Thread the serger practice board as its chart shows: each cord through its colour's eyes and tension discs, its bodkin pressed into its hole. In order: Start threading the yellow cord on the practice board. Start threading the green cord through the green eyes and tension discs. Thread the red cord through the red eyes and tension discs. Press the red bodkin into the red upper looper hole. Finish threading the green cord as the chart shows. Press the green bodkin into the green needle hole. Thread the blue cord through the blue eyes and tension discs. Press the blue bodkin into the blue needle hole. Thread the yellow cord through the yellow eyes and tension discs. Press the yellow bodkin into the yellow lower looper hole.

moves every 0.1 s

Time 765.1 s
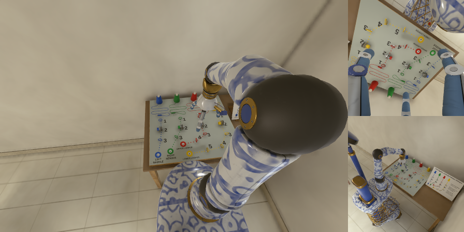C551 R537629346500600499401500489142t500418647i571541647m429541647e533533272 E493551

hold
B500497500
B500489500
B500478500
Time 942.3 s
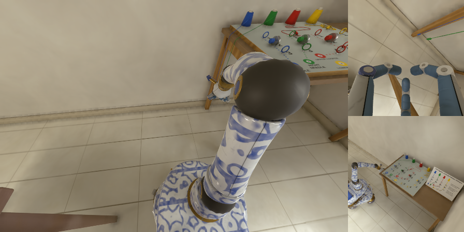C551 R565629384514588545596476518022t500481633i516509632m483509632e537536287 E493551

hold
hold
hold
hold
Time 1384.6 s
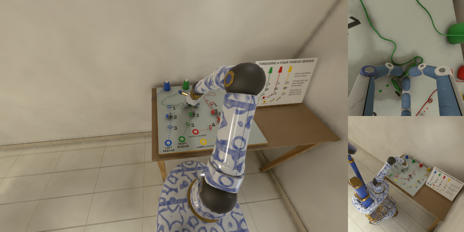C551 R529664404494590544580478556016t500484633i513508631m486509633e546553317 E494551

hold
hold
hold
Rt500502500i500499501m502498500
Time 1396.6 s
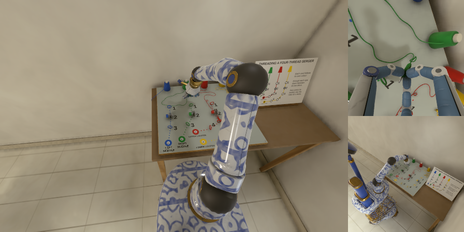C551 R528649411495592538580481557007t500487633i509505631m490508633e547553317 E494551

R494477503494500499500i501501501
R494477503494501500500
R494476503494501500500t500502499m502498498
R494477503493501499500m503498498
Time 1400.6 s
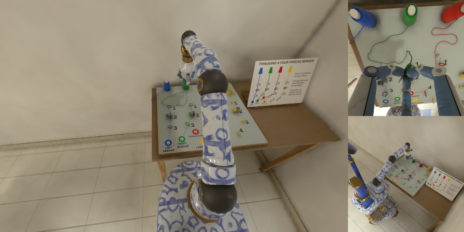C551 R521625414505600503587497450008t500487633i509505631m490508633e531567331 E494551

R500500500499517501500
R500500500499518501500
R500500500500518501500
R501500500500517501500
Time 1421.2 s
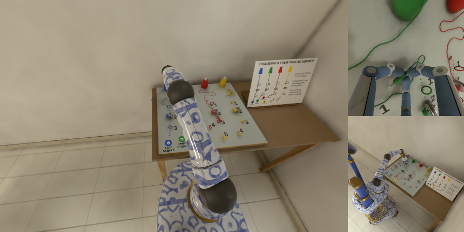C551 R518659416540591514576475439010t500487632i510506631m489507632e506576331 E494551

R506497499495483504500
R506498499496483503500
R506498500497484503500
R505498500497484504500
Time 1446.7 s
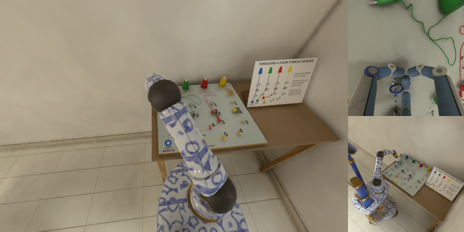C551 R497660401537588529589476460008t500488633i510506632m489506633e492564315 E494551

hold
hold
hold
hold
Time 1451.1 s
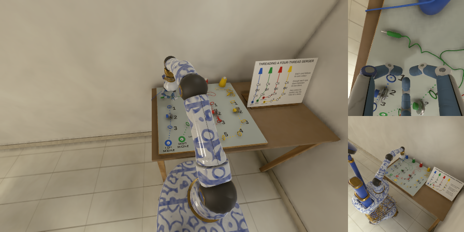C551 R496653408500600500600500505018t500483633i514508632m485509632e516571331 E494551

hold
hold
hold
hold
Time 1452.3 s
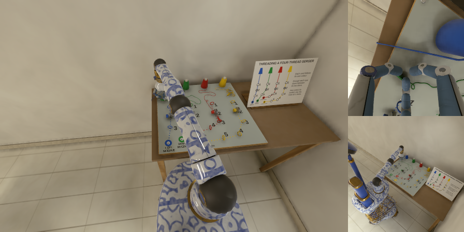C551 R480662419500600500600500506018t500483633i514508632m485509632e506603342 E494551

R498507501
R500504500
hold
hold
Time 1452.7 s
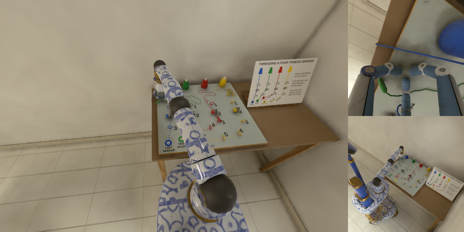C551 R479664419500600500600500506018t500483633i514508632m485509632e506605342 E494551

hold
hold
hold
R500490500e501505500
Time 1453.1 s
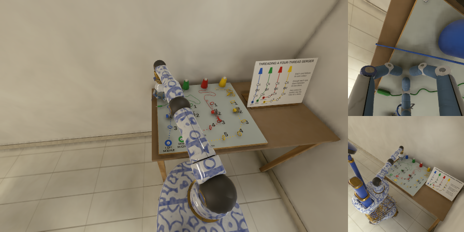C551 R479663419500600500600500506018t500483633i514508632m485509632e506605342 E494551

R501482499e500501500
R501487499
hold
hold
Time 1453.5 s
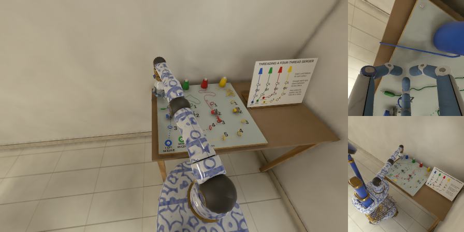C551 R479659419500600500600500506018t500483633i514508632m485509632e506606342 E494551

hold
hold
hold
hold
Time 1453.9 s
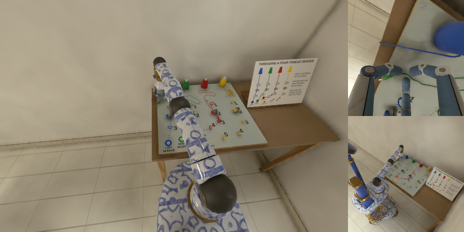C551 R479659419500600500600500506018t500483633i514508632m485509632e506606342 E494551

R500500494
R500501486
R501500479
R501501479
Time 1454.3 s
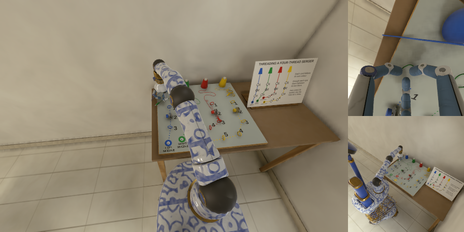C551 R480660412500600500600500506018t500483633i514508632m485509632e507587338 E494551

R502502474
R502503465e500459477
R503503459
R503504458
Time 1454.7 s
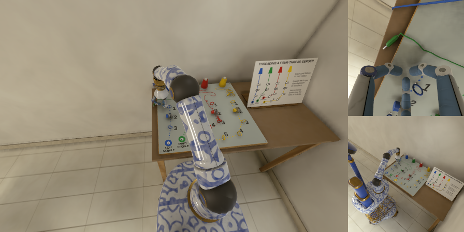C551 R481661397500600501600500505018t500483633i514508632m485509632e508569328 E494551

R502506470
R501507487
R500506498
R500503500
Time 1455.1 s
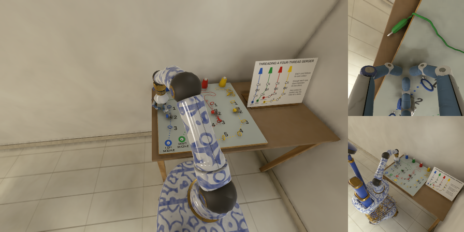C551 R481664391500600500600500506018t500483633i514508632m485509632e508564324 E494551

hold
hold
hold
hold
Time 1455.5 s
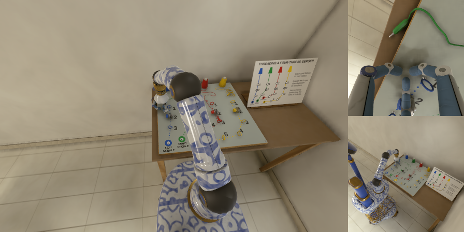C551 R481664391500600500600500506018t500483633i514508632m485509632e508564324 E494551

R500490500
R500482500
R500486499
hold
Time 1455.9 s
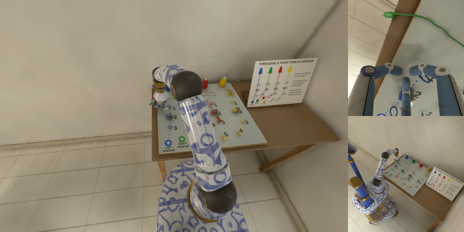C551 R481659391500600500600500506018t500483633i514508632m485509632e509562323 E494551

hold
hold
hold
hold
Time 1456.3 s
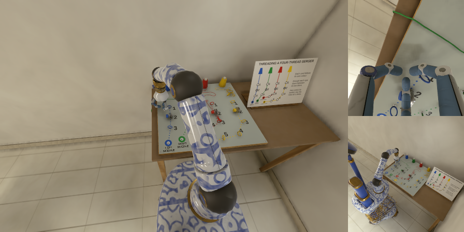C551 R481659391500600500600500505018t500483633i514508632m485509632e509562323 E494551

hold
hold
hold
hold
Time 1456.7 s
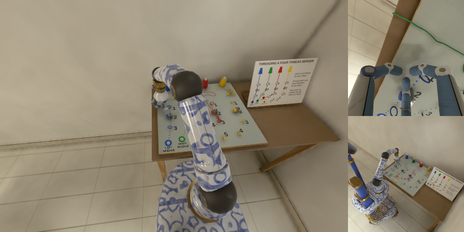C551 R481659391500600500600500505018t500483633i514508632m485509632e509562323 E494551

hold
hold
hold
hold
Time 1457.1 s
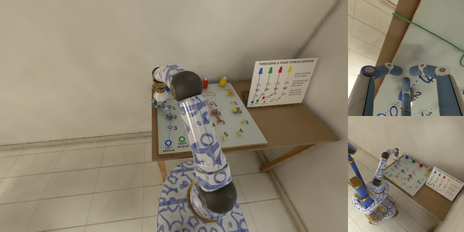C551 R481659391500600500600500505018t500483633i514508632m485509632e509562323 E494551

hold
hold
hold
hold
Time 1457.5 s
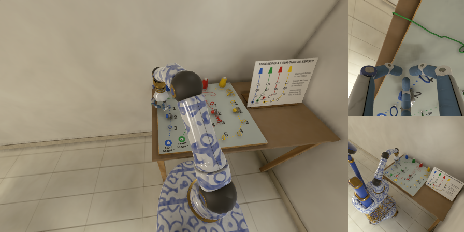C551 R481659391500600500600500505018t500483633i514508632m485509632e509562323 E494551

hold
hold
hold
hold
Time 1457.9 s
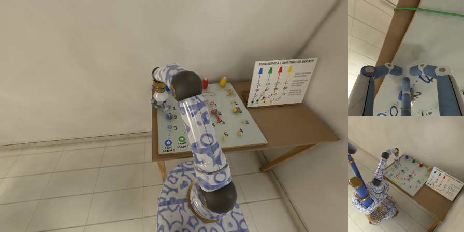C551 R481659391500600500600500505018t500483633i514508632m485509632e509562323 E494551

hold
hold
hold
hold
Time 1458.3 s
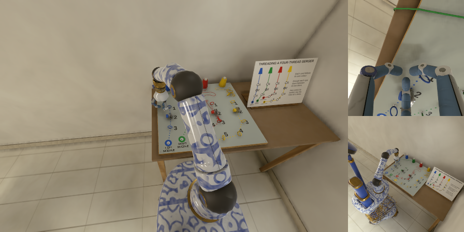C551 R481659391500600500600500505018t500483633i514508632m485509632e509562323 E494551

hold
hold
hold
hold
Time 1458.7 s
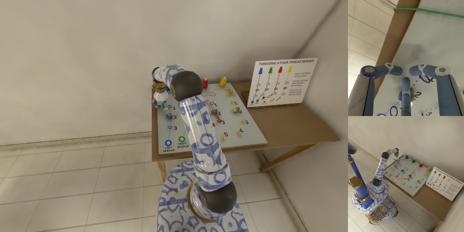C551 R481659391500600500600500505018t500483633i514508632m485509632e509562323 E494551

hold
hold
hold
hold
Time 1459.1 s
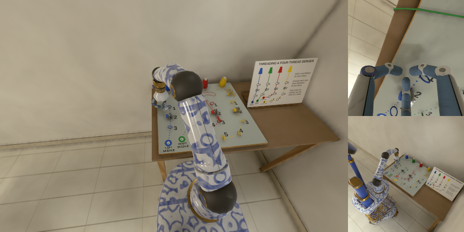C551 R481659391500600500600500505018t500483633i514508632m485509632e509562323 E494551

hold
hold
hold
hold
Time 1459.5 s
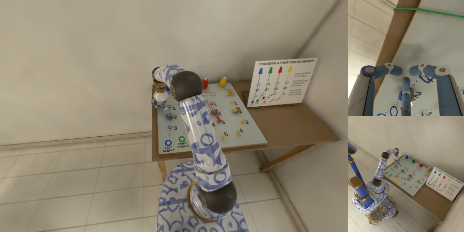C551 R481659391500600500600500505018t500483633i514508632m485509632e509562323 E494551

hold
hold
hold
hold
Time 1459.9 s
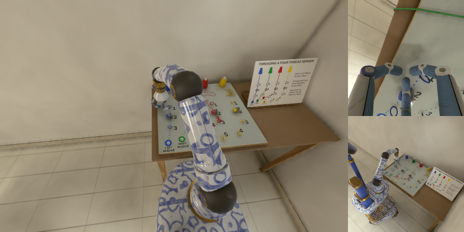C551 R481659391500600500600500506018t500483633i514508632m485509632e509562323 E494551

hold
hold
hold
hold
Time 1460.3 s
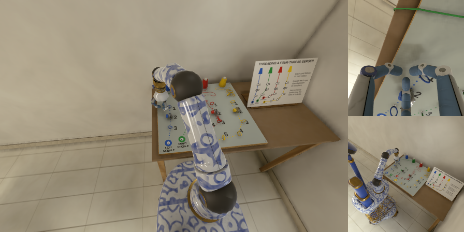C551 R481659391500600500600500505018t500483633i514508632m485509632e509562323 E494551

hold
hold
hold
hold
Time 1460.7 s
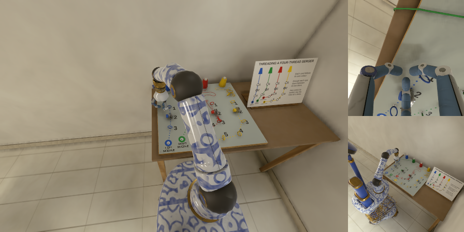C551 R481659391500600500600500506018t500483633i514508632m485509632e509562323 E494551

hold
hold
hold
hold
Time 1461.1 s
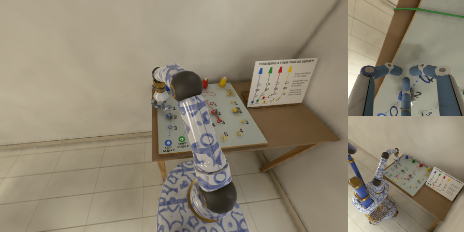C551 R481659391500600500600500505018t500483633i514508632m485509632e509562323 E494551

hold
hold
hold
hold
